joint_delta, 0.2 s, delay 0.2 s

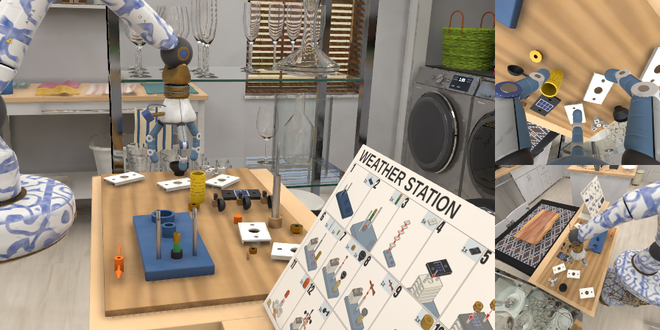R joints -27 24 -8 108 3 48 -77, 466 152 990, 0 -1 -100, -9 100 -1, 93, tips 0 -55 147, 47 27 147, -47 27 147. Torso joints 579. Base. Camera 281 -1132 1336, 26 93 -27, 96 -26 3

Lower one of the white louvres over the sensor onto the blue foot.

R446602532415498477455501t500500500i500500500m500500500 B500500500
